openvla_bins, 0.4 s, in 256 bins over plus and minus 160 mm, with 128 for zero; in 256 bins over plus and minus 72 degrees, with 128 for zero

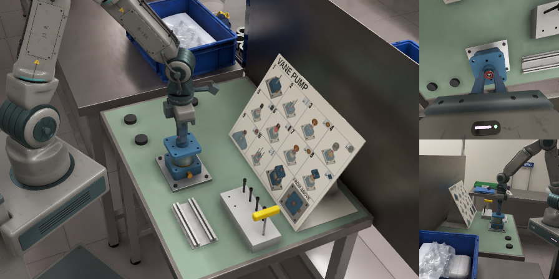R -76 -12 1418, -1 76 65, 30 62 -72, 20. Base. Camera 1047, 1 -76 -65

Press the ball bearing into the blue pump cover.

128 126 126 128 128 128 82 128 128 128
